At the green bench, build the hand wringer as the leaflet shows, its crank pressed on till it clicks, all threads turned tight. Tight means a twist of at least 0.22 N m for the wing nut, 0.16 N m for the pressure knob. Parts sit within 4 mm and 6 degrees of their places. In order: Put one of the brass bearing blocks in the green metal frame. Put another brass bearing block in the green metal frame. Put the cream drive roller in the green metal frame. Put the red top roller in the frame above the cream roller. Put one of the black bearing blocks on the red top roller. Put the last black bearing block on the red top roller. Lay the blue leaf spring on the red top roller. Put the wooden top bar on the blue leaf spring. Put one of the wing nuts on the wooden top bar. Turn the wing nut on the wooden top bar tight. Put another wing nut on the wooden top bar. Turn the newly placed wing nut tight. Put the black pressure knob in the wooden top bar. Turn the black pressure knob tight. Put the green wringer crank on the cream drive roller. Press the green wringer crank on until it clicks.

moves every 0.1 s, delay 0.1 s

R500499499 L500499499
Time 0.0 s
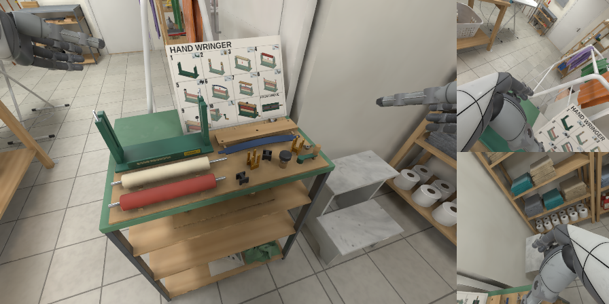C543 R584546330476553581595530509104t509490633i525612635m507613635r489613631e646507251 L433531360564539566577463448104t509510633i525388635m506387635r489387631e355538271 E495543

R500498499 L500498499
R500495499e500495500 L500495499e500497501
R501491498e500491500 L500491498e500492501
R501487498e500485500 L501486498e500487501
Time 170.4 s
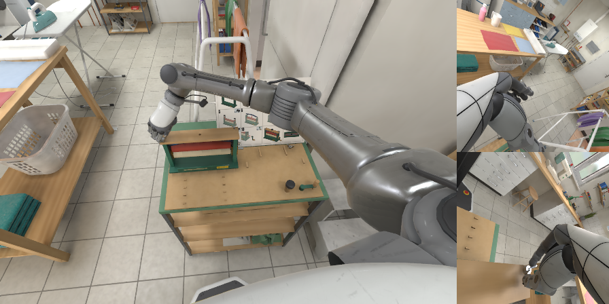C552 R444638377476595521436501423009t516533635i516569635m507547580r489544571e548579349 L407528343548539578586463465104t509510633i525388635m506387635r489387631e351535240 E483552

R496498499488557495500e513517495
R497498500487558497500i500499500e507527490
R499499502487559500500i500499500
R500499502487560502500
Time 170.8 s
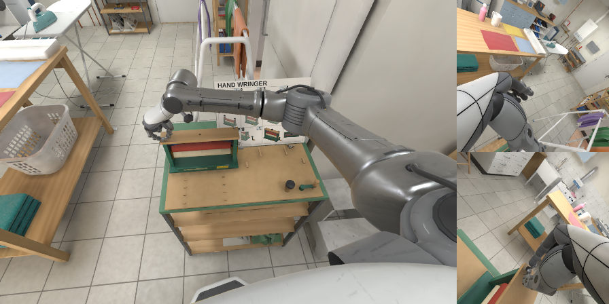C552 R444637377498599515402501482009t516533635i517568635m507547580r489544571e552584347 L407528343548539578586463465104t509510633i525388635m506387635r489387631e351535240 E483552

R502499502487561505500
R503499502488562508500
R504500501490562511500
R505500500493561513500
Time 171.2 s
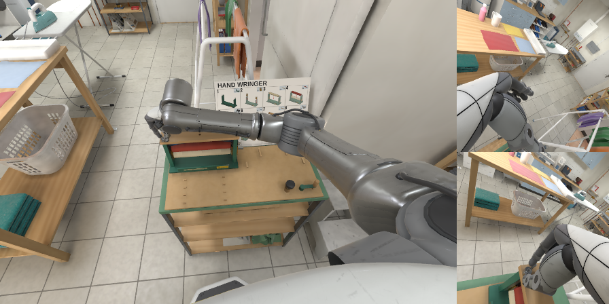C552 R444637377495600494429501570008t516533635i517568636m507547580r489544571e549603337 L407528343548539578586463465104t509510633i525388635m506387635r489387631e351535240 E483552

R505500499495561514500e474535469
R505501497498560514500e469527471
R504501497500550511500
R503500497502537508500i499500500
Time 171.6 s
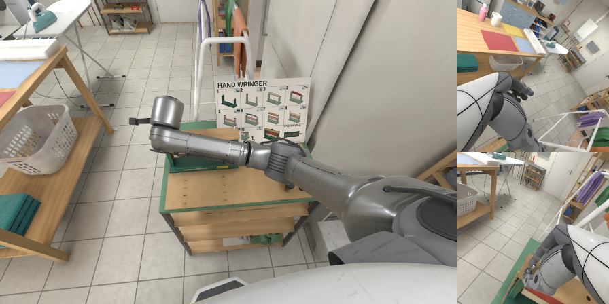C552 R444637377471596501504500600008t516533634i517567636m507547580r489544571e539615325 L407528343548539578586463465104t509510633i525388635m506387635r489387631e351535240 E483552

R502499498502520504500
R502500498501508501500
hold
hold
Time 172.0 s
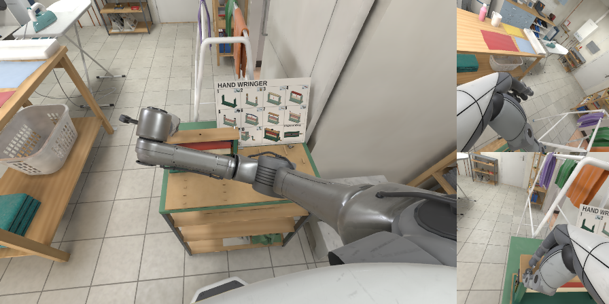C552 R444637377467594510529500596008t516533635i516568636m507547580r489544571e535617322 L407528344548539578586463465104t509510633i525388635m506387635r489387631e352535240 E483552

R502499499
R502498499500498500500
R501496500500488497500
R501494501499476494500e517487518
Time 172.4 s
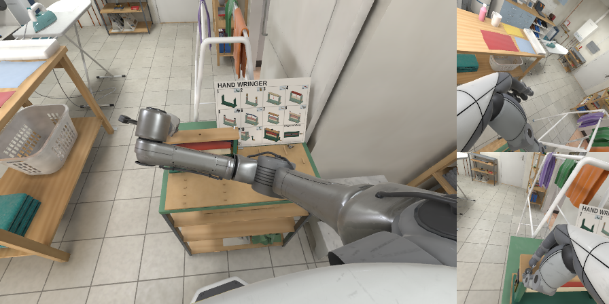C552 R444637377468594509526500596008t516533634i516568636m507547580r489544571e536616323 L407528343548539578586463465104t509510633i525388635m506387635r489387631e351535240 E483552

R500492502500460490500e526477529
R500491502501447487500
R499490501503440486500
R498489500506439487500
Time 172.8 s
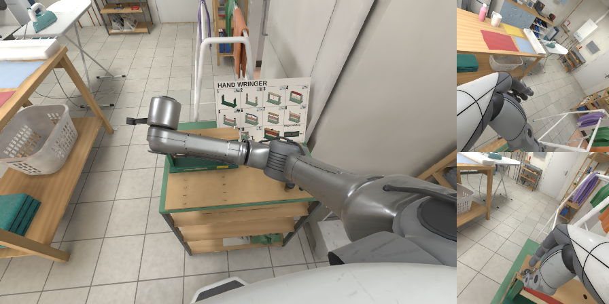C552 R444636377480598496477499597008t516534634i516568636m507547580r489544571e544609332 L407528344548539578586463465104t509510633i525388635m506387635r489387631e351535240 E483552

R498490498509438489500
R499491497511438492500
R501494497513439495500
R502496497514439498500
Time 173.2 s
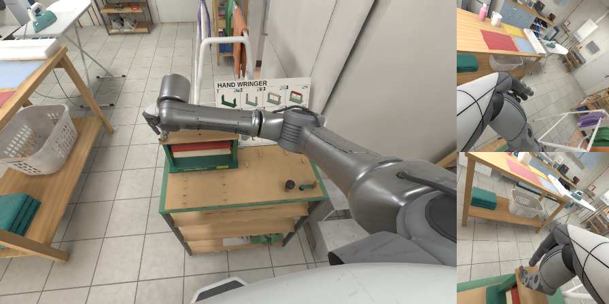C552 R444633377501600501411501546008t516534634i516568636m507547580r489544571e551592343 L407528343548539578586463465104t509510633i525388635m506387635r489387631e351535240 E483552

R503498497513440501500
R504498498513441503500
R505498499512442506500
R505498499510442509500
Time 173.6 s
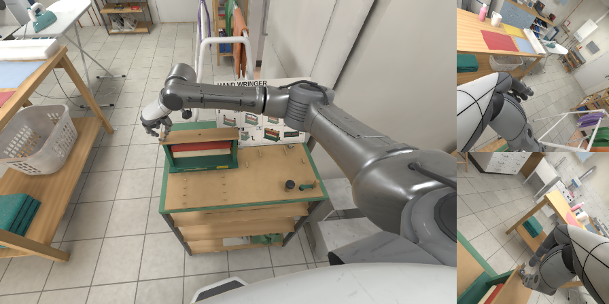C552 R444632377493598520407501464008t516534634i516568636m507547580r489544571e552580349 L407528343548539578586463465104t509510633i525388635m506387635r489387631e351535240 E483552

R505499500508441511500
R505500501507440513500
R503503501504448512500
R502506500501461509500
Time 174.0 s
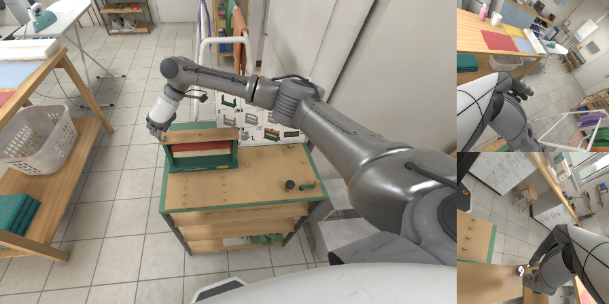C552 R444632377463591516463501407008t516534634i516568636m507547580r489544571e543578349 L407528343548539578586463466104t509510633i525388635m506387635r489387631e351535240 E483552

R501510498499486502500
R500511496499513496500
R501508496498536491500e533512504
R500502496496551488500e541506506
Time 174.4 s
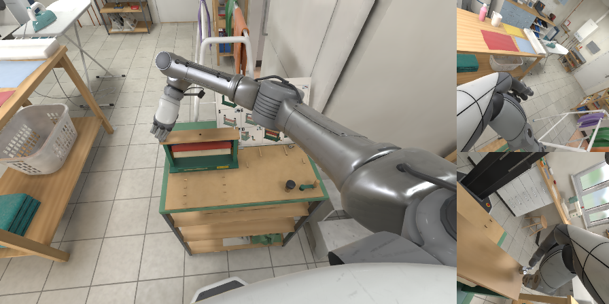C552 R444637377457590509480500402008t516534634i516568636m507547580r489544571e540580347 L407528343548539578586463465104t509510633i525388635m506387635r489387631e352534240 E483552

R499498497493557488500e535502505
R497498497491558491500i500499500
R496498498490557493500
R496498500488557496500i500499499
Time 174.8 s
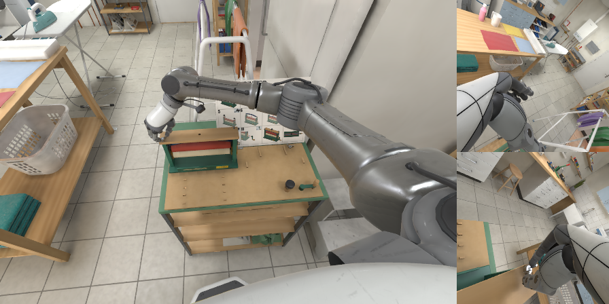C552 R444637377487597521416501445009t516533635i516568636m507547580r489544571e551580349 L407528343548539578586463465104t509510633i525388635m506387635r489387631e351535240 E483552

R498498501487558499500i500499499
R500498502486560501500
R501498502486561504500t500501499
R502499502488561507500i500499500
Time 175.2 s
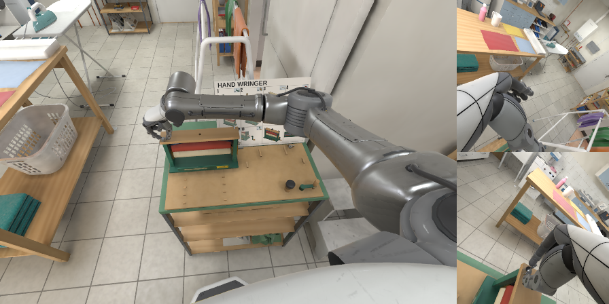C552 R444637377502600504403501524008t516533635i517568635m507547580r489544571e553589345 L407528343548539578586463465104t509510633i525388635m506387635r489387631e351535240 E483552

R503500502490561509500
R504500501491561511500
R505500499494561513500t500505499i500495499m500500499r500500499
R505500498497561514500t501510497i501491497m500500496r500500497
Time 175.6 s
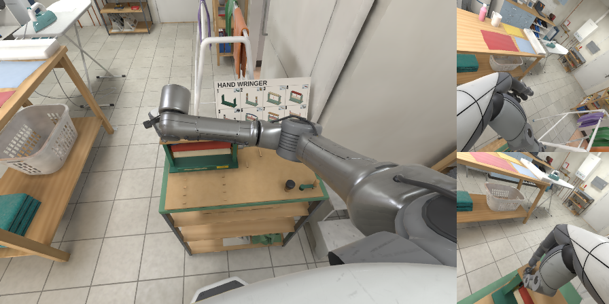C552 R444637377489599492445500584007t516534634i517567635m507547580r489544571e549602338 L407528343548539578586463465104t509510633i525388635m506387635r489387631e351535240 E483552

R504500497499555513500t501511497i502489496
R503501496501544510500t500507498i501492497m500500497r500500497e469519474
R502501496502529506500t499503500i500496499m500500497r500500497e478508484
Rt499498501i499502501m500500497r500500497e488502493
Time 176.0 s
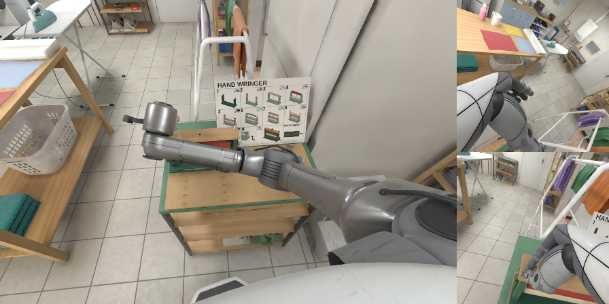C552 R444637377469595505518501598000t517542631i518560633m507547576r489544568e538615325 L407528343548539578586463465104t509510633i525388635m506387635r489387631e351535240 E483552

R502500499501504500500t499498501m500500497r500500497
Rt499499501i500501501m500500497r500501497
Rt499498501i500502501
R501499499499494498500t499497501i499503501m499500500r500501500
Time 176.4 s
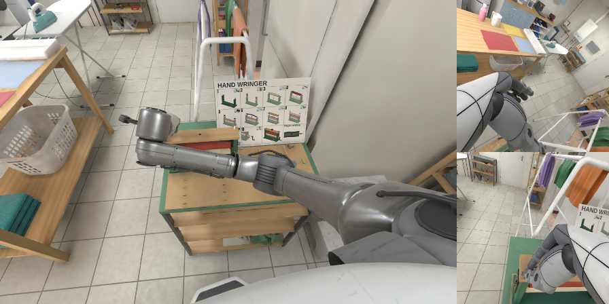C552 R444637377467594510529500596000t517542632i518560633m507547572r489544564e535616323 L407528344548539578586463465104t509510633i525388635m506387635r489387631e351535240 E483552

R501496500499482495500i499503501m500500502r500500502
R500493502499467492500t499495501i499505501m500500503r500499503
R500491503500452488500t499495501i499506501m500500503r500499506e529472532
R499490502502443486500t499495501r500499506e530462537
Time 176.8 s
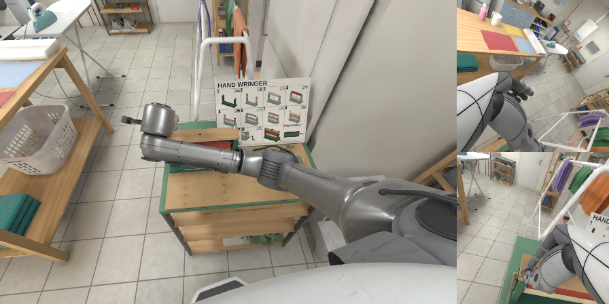C552 R444636377474597500498499600002t516537634i517564635m507547574r489544566e543610331 L407528344548539578586463465104t509510633i525388635m506387635r489387631e351535240 E483552

R500491501504450489500m500500502e523465530
R500493499502472495500m500500502
Rm500500502
Rm500500502
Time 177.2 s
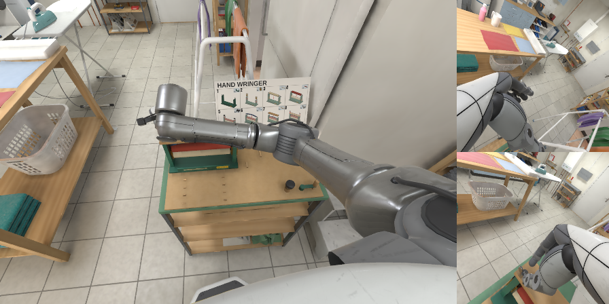C552 R444634377490599493446500584008t516534634i517568635m507547577r489544571e548601338 L407528343548539578586463465104t509510633i525388635m506387635r489387631e351535239 E483552

R501499499500500501500m500500502
Rm500500502
R502499500m499500502
hold
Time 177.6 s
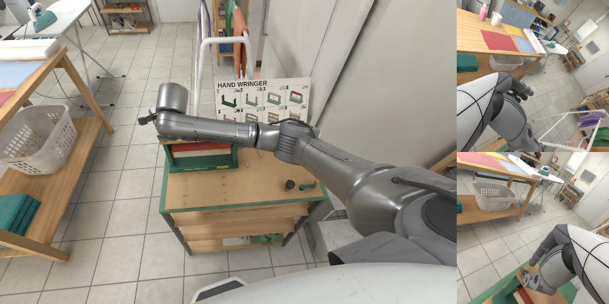C552 R444634377489599493445500584008t516533634i517568635m507547579r489544571e549601338 L407528343548539578586463465104t509510633i525388635m506387635r489387631e351535240 E483552

R501499499501496499500m500500501
R500498499501490498500
R500498499502487498500
R501497500502486498500
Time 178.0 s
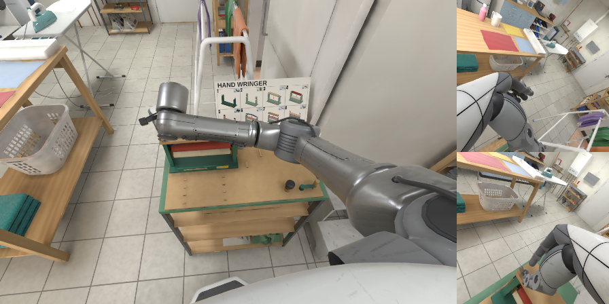C552 R443634377492599494438500579008t516533634i517568635m507547580r489544571e549599340 L407528343548539578586463465104t509510633i525388635m506387635r489387631e351535240 E483552

R500497498505473496500
R500495498509455493500
R501495497512443494500
R502496497514439496500
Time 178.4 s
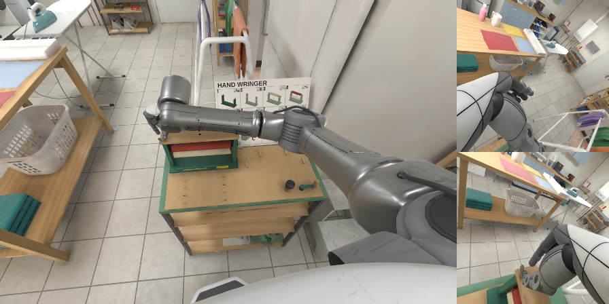C552 R443633377500600499414500551008t516533634i517568635m507547580r489544571e551593343 L407528343548539578586463465104t509510633i525388635m506387635r489387631e351535240 E483552

R503498497514440500500
R503498497513442503500
R505498498512442505500
R505499498511442508500
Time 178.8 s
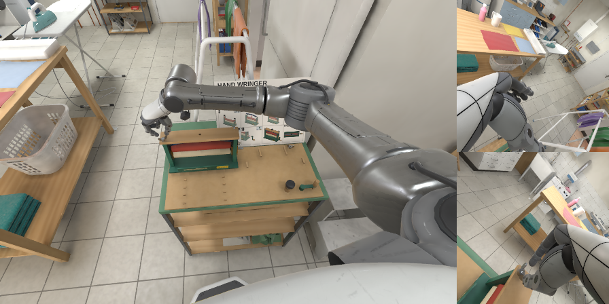C552 R444633377494598519405500470008t516533634i517568635m507547580r489544571e553579349 L407528343548539578586463465104t509510633i525388635m506387635r489387631e351535240 E483552

R505499499509441510500
R505500501507440512500
R504502501505446512500
R503506500502457510500
